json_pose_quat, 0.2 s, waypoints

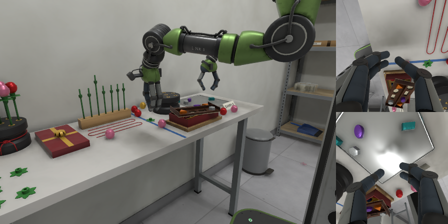R 471 -270 104, -2 -2 -100, -77 -64 3, 33, tips 0 -26 145, 12 24 147, -12 24 147. L 492 235 122, -4 2 -100, 88 -48 -4, 11, tips 0 15 145, 12 -13 146, -12 -14 147. Base. Camera 63 819 334, 50 -81 -31, -85 -52 -1
{"right": {"position": [0.471, -0.270, 0.104], "rotation": [0.013, 0.906, -0.422, -0.007], "gripper": 0.033, "thumb": [0.000, -0.026, 0.145], "index": [0.012, 0.024, 0.147], "middle": [-0.012, 0.024, 0.147]}, "left": {"position": [0.492, 0.235, 0.122], "rotation": [0.017, -0.860, -0.509, 0.011], "gripper": 0.011, "thumb": [0.000, 0.015, 0.145], "index": [0.012, -0.013, 0.146], "middle": [-0.012, -0.014, 0.147]}, "base": [0.000, 0.000, 0.000]}

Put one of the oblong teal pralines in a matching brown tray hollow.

{"right": {"position": [0.482, -0.333, 0.099], "rotation": [0.017, 0.897, -0.442, -0.010], "index": [0.012, 0.024, 0.146], "middle": [-0.012, 0.025, 0.147]}}
